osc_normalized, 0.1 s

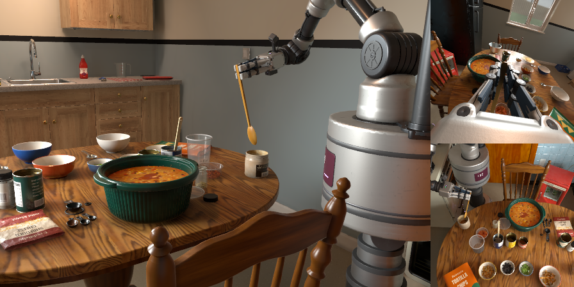R 443 -314 397, 73 63 -27, 66 -75 0, 15. Camera 292 1090 483, 16 -96 -24, -98 -17 2

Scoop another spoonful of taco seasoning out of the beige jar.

[-0.009, -0.015, -0.029, 0.001, 0.002, -0.021, 1.00]
